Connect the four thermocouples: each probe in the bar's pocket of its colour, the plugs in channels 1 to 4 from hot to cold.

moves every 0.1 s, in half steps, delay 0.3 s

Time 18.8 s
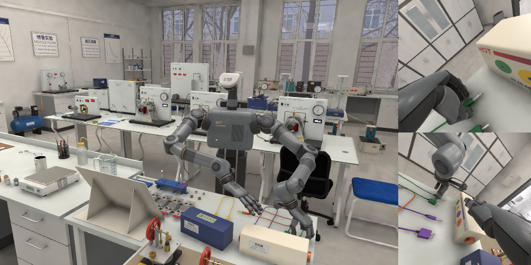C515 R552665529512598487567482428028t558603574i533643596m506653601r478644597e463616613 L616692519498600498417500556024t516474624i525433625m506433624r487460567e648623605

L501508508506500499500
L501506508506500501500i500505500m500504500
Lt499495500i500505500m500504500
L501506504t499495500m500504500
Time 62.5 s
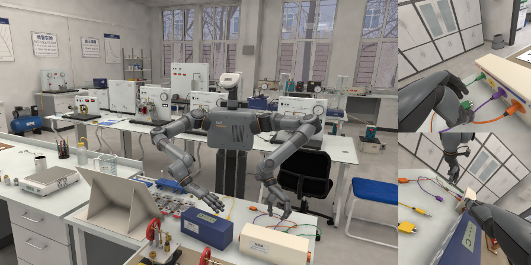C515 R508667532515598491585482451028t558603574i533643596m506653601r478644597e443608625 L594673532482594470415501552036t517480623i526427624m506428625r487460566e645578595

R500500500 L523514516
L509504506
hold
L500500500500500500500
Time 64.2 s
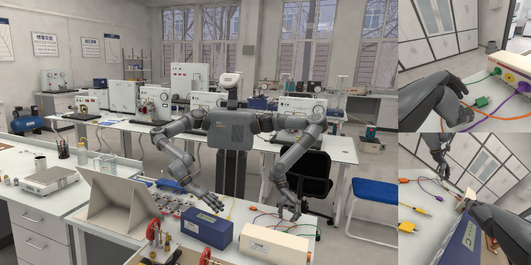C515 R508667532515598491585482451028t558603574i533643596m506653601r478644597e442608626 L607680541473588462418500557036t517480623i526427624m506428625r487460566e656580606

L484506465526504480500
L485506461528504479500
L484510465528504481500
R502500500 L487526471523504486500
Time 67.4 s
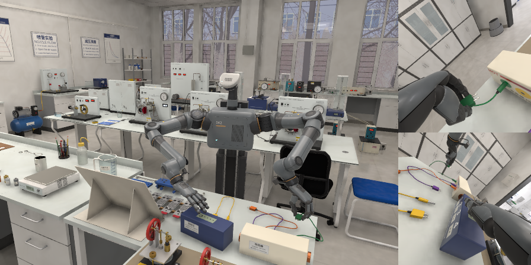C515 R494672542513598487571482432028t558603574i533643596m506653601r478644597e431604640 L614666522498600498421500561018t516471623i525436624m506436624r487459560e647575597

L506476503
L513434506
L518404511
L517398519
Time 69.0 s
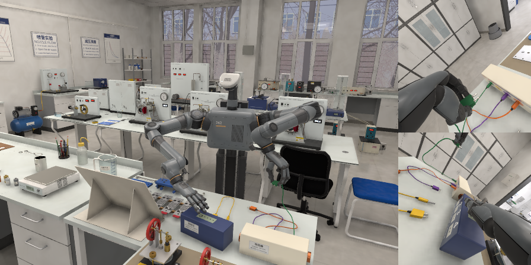C515 R494672542513598487571482432028t558603574i533643596m506653601r478644597e431604640 L583633537499600498420500560018t516471623i525436624m506436624r486458556e639562596

L430574508
L444586504
L455592502
L459594501
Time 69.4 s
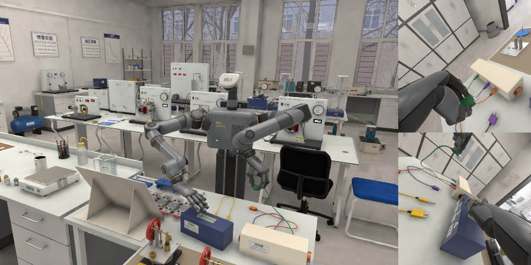C515 R493672542513598487571482432028t558603574i533643596m506653601r478644597e431604640 L566642540499600498419500559018t516471623i525436624m506436624r486458556e627564589

L460592499
L460588499498500500500
L465578500
L473562501
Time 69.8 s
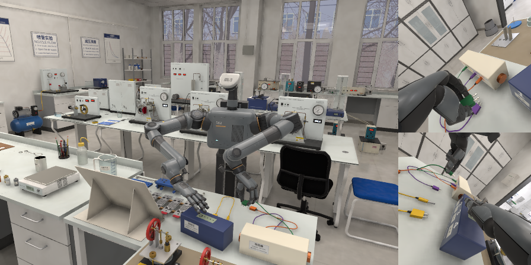C515 R494672542513598487571482432028t558603574i533643596m506653601r478644597e431604640 L556663540499600499420500559018t516471623i525436624m506436624r486458556e614575582

L484538501
L492516501
hold
hold
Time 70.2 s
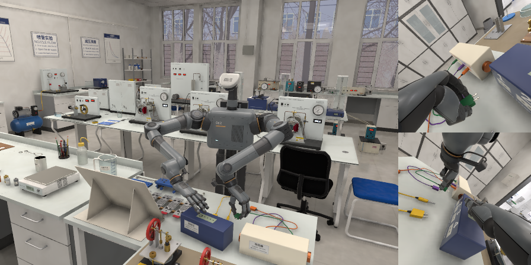C515 R493672542513598487571482432028t558603574i533643596m506653601r478644597e431604640 L549679540499600498419500559018t516471623i525436624m506436624r486458556e602587579

hold
hold
R505502497 L492502488500498500500
R507504493 L482506476498496500500
R510504492 L476510473498496498500
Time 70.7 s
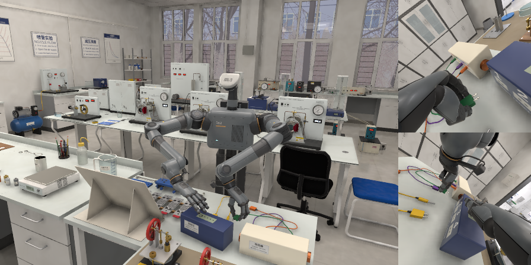C515 R493672542513598487571482432028t558603574i533643596m506653601r478644597e431604640 L548680540499600498420500559018t516471623i525436624m506436624r486458556e602587579

R512506490 L475510471498496498500
R516508491500502500500 L477508471498496498500
R516510489 L480506476
R514510490 L485504481
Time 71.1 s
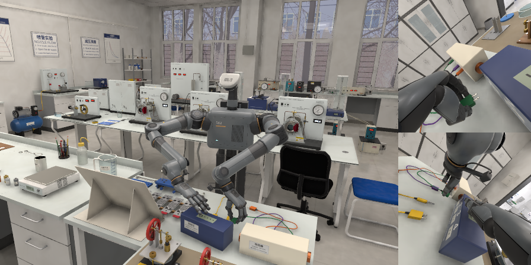C515 R495673540513598488571482432028t558603574i533643596m506653601r478644597e432605638 L544681535500600497418502557018t516471623i525436624m506436624r486458556e597590579

R514510490 L489500484498500500500
R512510492 L492498488
R509510494 L494498489
R507510493 L494500491
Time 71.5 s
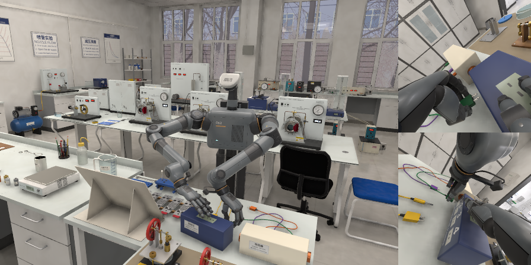C515 R499675538513598488570482431028t558603574i533643596m506653601r478644597e434607636 L540683530501600497417503556018t516471623i525436624m506436624r486458556e590593580

R505508495 L493500493t508460480r500499500
R505506497 L495500493
R505506497 L495498493
L497498493
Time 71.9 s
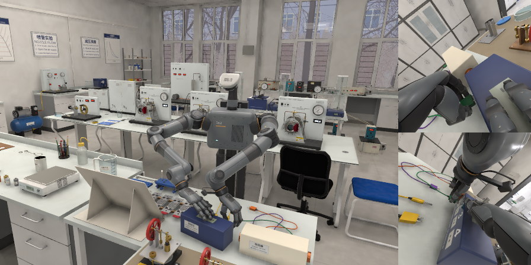C515 R500678536513598488570482431028t558603574i533643596m506653601r478644597e436609633 L539683528501600496417503556018t516471623i525436624m506436624r486458556e587594581

L497498493
L497500493
hold
hold
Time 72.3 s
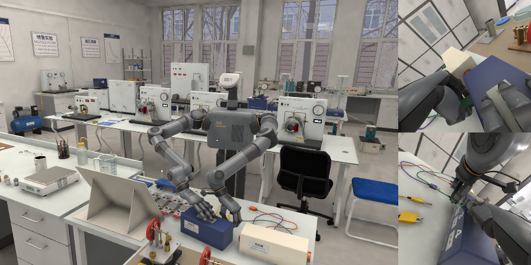C515 R501678536513598487570482431029t558603574i533643596m506653601r478644597e437610633 L538683527501600497417503556018t516471623i525436624m506436624r486457556e586595581

hold
Rm500499501
hold
R498502498
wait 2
L503498505
L510498512
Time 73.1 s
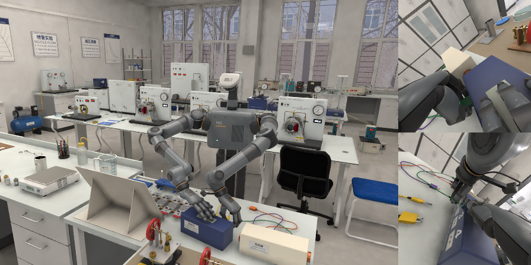C515 R501679536513598487570482431029t558603574i533643596m506653601r478644597e437610633 L538683527501600497417503556018t516471623i525436624m506436624r486457556e586595581

L510500512
hold
hold
L500500502
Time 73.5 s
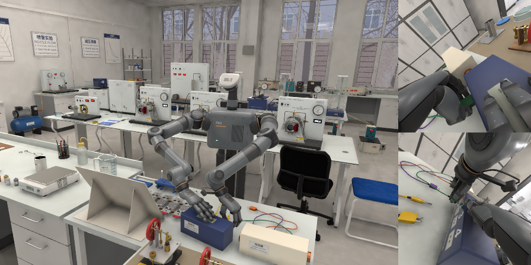C515 R501679535513598487570482431029t558603574i533643596m506653601r478644597e437610633 L539683528501600496417503556018t516471623i525436624m506436624r486457556e588594580

hold
hold
Rm500498502 L498500498502500500500
L495502495502500498500
L493502493
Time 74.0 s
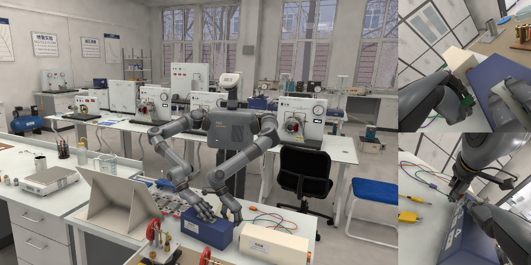C515 R501679535513598487570482431029t558603574i533643596m506653601r478644597e437610633 L539683529501600496417503556018t517471623i525436624m506436624r486457556e588594580

L493500493
L495500493
L497500493
hold
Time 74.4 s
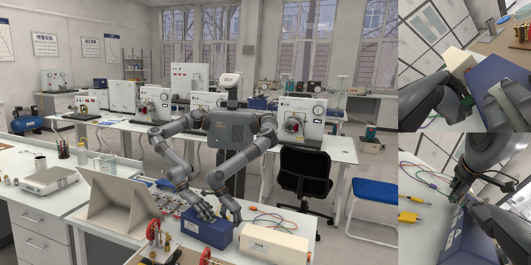C515 R501679535513598487570482431028t558603574i533643596m506653601r478644597e437610633 L538683528502600497417503556018t516471623i525436624m506436624r486457556e586595581

hold
R495528503e502504498
R493554507
R492568513m500497504 L494500491500496500500
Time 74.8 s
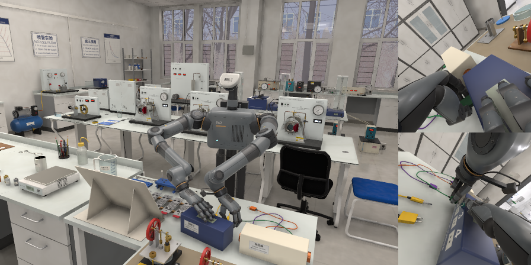C515 R501679535513598487570482431028t558603574i533643596m506653601r478644597e437610633 L538683527502600497417503556018t516471623i525436624m506436624r486457556e585595581

R493578517m500494508r500498503 L488502486500492500500
R495570517i499495506m500491512r501495506 L487502481
R497558518i499494509 L487504479
R499552518i499492512m500485519r501491512 L484502477
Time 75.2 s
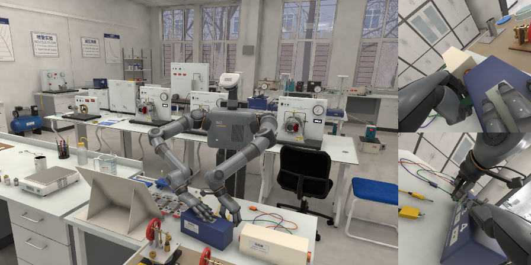C515 R501684536517597480569474432036t558603574i534650586m506661590r477651588e437613634 L537682527502600497415503553018t516471623i525436624m506436624r486457556e583597582

R498550520520498514500i499490514m500483521r501492511 L482500474
R498550520i499489515m500482523r501490513 L482500474
R498550520i498488516m500481523r501490514 L480500474t508460480
R498552520i498487517r501489515 L480500474
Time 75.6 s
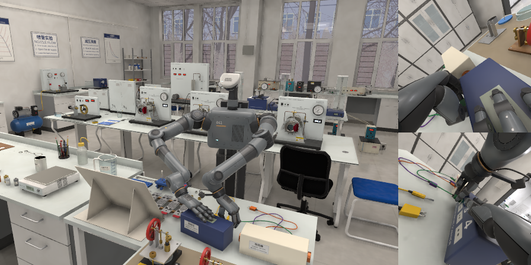C515 R501685536519596479567472431037t558603574i534651585m506662588r477652586e437614635 L536683524503600498415503552018t514471622i525436624m506435624r486457556e580599583

R497552518i498485518m500482522r501488515
R496536511i498484518m500480523r502486517 L485500481500504502500
R495512505i498484518m500479523r502484518 L490500488500506502500
R496482499i498484516m500480521r502484517 L493500495500508502500
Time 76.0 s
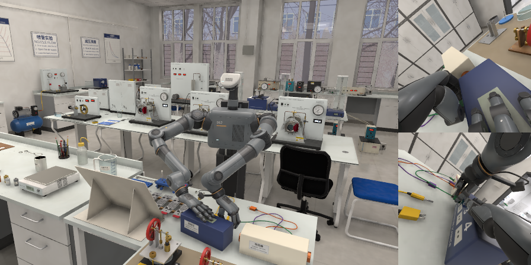C515 R501684537519596479566472430035t558603574i534649588m506661591r477651588e437614635 L536683524503600498414503551018t511470622i525437624m506435624r486457556e578600584

R497460495i498484515m500481519r502486514e501460482 L496500497
R495470495m500483515r501489509e503468482 L496500497
R496490497i500498501m500486511r500499501
R502502498i501507494m500491506r499509491 L496500497
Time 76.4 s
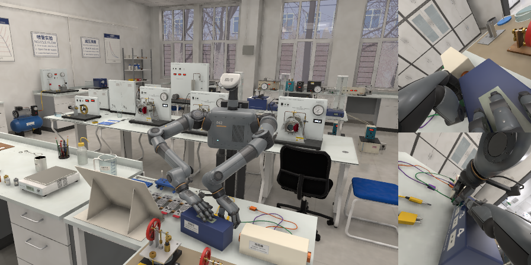C515 R501677536515598484569478430020t558603574i532634605m506646609r479636606e436609634 L536683524502600497416503554018t513470622i525436624m506435624r486457556e581597582

Ri501511491m500494504r499512489
R498506502i501509492m500496502
Ri501506494m500499501r500504496 L498500500500500500500 B500500500
Rm500499500
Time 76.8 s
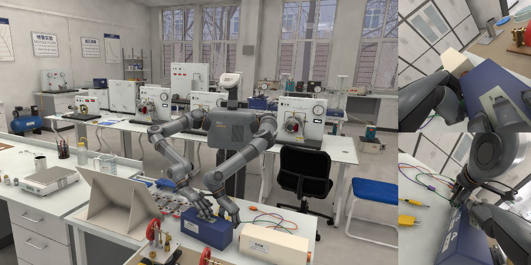C515 R501675535513598486569481431017t558603574i532634605m506639615r479638604e436607633 L536683524501600497416503554018t513470622i525436624m506435624r486457556e582597582

Ri500502498m500500499r500501499
Ri500501499m500501499
Rm500501499 L500500500500500500500
Rm500503497
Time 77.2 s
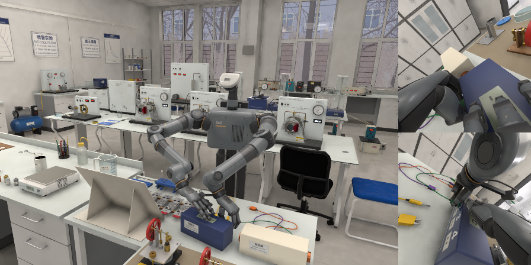C515 R501676536513598487570482431023t558603574i533642597m506642612r478644597e436607633 L536683524502600497416503554018t513470622i525436624m506435624r486457556e582597582

Rm500504496
Rm500505495
Rm500506495 Lt507461482i498520492m500520491
R490496510m500505496 Lt503480494i499510497m500510496
R475490526m500504496 Lt500501500i500499500m500501500
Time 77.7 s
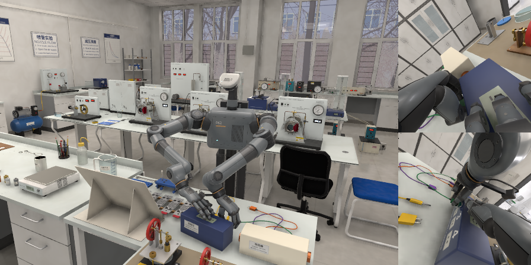C515 R500676536513598487570482430025t558603574i533642597m506646608r478644597e436607633 L536683524502600497416503553018t513471622i525436624m506435624r486457556e582597582

R457482545 Lm500499500
R443476559 Lt500501500i500498500m500498500
R435474566 L501484504502502500500t500501500i500498500m500498500
R435476566 L502460511t500502500i500497500m500497500
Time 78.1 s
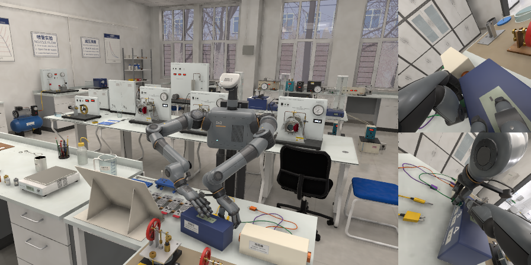C515 R495674541512598487570482430028t558603574i533642597m506653602r478644597e432605639 L536683524502600497416503553022t513473623i525435625m506434625r486457556e582597582

R445478557 L507444530493498505500t502504500i500495500m500495500r500502504
R457482545502498500500 L512444557484492509500t503504500i500496500m500497500r500501505
R475488528 L513458573477488514500t503502501m500499500r500501505
R490496510 L512478577475486516500r500501506
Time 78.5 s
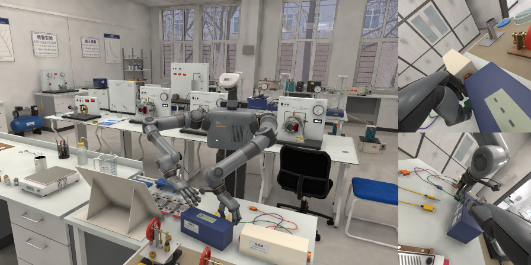C515 R483669553512598487569482430028t558603574i533642597m506653601r478644597e426599651 L536677526501600496416503554026t513474623i525433625m506431625r486457556e584594581

L511494577475486516500
L509502577475486514500t501500500r500501504
R500500500 L506514578473484513500
L506528578471486513500
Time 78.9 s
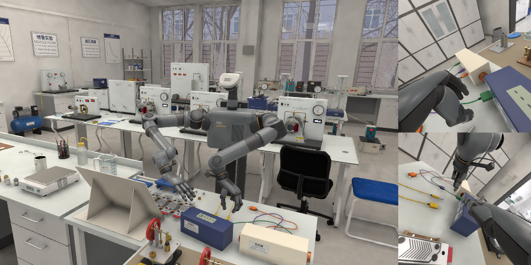C515 R478667558512598488570482431028t558603574i533642597m506653601r478644597e423594658 L539669543490596475411502545032t516477624i526429625m506429625r487459564e597582580

L506538578472486511500
L507540576472486511500
L504538566476486510500
L505532554480488509500
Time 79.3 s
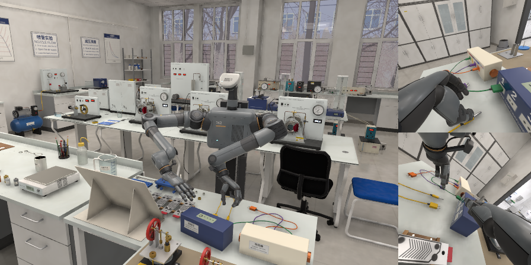C515 R478667558512598488570483431028t558603574i533642597m506653601r478644597e423594658 L540673557484588456407502537032t517477624i526429625m506429625r487460566e596583579

L504520535487492506500e466518508
L503508515e477496506
L500502502498500500500e487492502
Re500496500 L500502500500500500500e494494499
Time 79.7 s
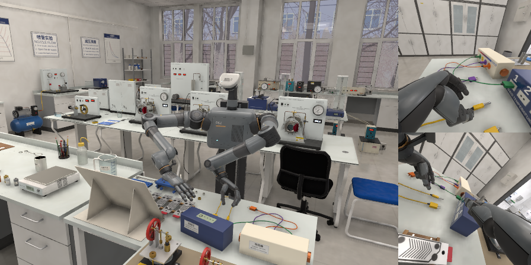C515 R478667558512598488570483431028t558603574i533642597m506653601r478644597e424594658 L541680570483578440404500528032t517477624i526429625m506429625r487459566e588592580

Le502498498
hold
L502500500
hold
